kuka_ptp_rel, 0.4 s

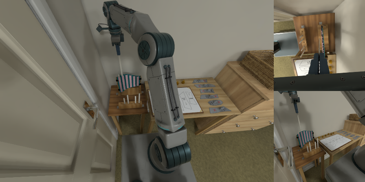R joints -10 36 22 55 -13 90 -62, 620 217 427, 0 0 -100, 100 0 0, 2. Torso joints 517. Camera 0 144 783, 63 -5 -78, -8 -100 0

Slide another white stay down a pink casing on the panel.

PTP_REL {A1 -0.43, A2 2.52, A3 -0.33, A4 -3.98, A5 -0.55, A6 1.42, A7 -0.76}
GRIP(0.0)
